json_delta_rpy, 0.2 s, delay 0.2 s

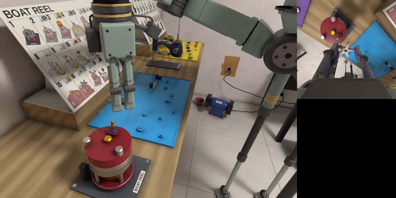R 664 202 190, 0 0 -100, 40 -92 0, 45. Camera 586 512 387, 5 -84 -55, -100 -6 1

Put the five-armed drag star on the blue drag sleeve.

{"arm": {"position": {"x": 2.3, "y": 4.8, "z": -6.7}, "rotation": {"roll": -0.1, "pitch": -0.1, "yaw": 2.2}, "grip": 0.30}}
